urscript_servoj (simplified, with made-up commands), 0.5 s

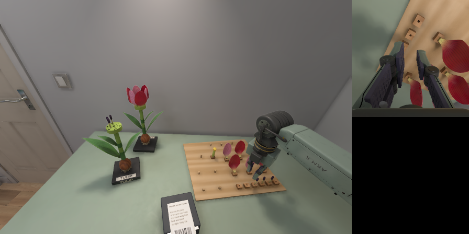R joints 82 99 -79 113 -84 94 73, 652 -203 124, 9 -8 -99, 65 76 0, 19. Torso joints 618. Base. Head 14 31. Camera 243 21 591, 83 21 -52, 24 -97 0
servoj([1.4318, 1.7347, -1.3816, 1.9688, -1.4596, 1.6418, 1.2663])
rq_move(214)
set_torso([0.618])
set_base([0.000, 0.000, 0.0000])
set_head([0.2438, 0.5487])

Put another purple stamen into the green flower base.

servoj([1.4538, 1.7206, -1.4188, 1.9193, -1.5009, 1.6229, 1.2623])
set_head([0.2416, 0.5493])
